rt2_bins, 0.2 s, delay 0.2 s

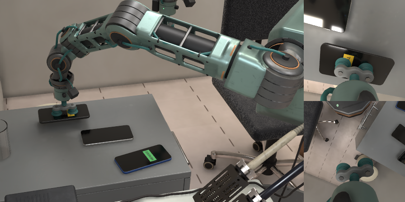R 505 -70 247, 0 0 -100, 0 100 0, 40. L 685 230 39, 0 -1 -100, 71 70 0, 0. Camera -144 1192 887, 41 -74 -54, -87 -50 3

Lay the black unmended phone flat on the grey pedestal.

0 128 128 128 128 128 128 0 114 107 129 128 129 123 255
